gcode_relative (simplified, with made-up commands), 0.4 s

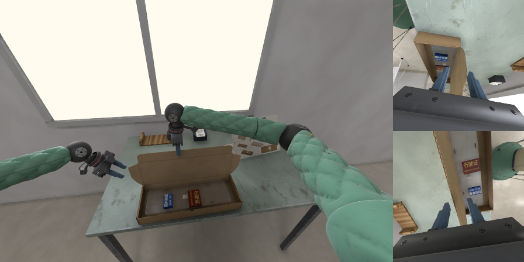R 709 6 1171, 2 0 -100, -100 -2 -2, 40. L 686 293 1083, 13 -57 -81, 99 2 14, 43. Base. Camera 152 -9 1650, 83 -12 -55, -14 -99 0

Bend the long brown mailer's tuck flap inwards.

T1 G91 G1 X3.2 Y-0.3 Z-2.1
T2 G91 G1 X1.4 Y0.6 Z-0.8 A-0.1 B0.2 C0.0 S39.0
